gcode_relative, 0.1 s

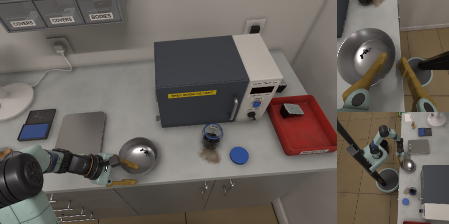R 176 -229 937, -44 -51 -74, -51 82 -26, 30. Camera -90 -163 1586, 42 -41 -81, -75 -66 -6

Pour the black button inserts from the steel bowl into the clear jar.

G4 P0
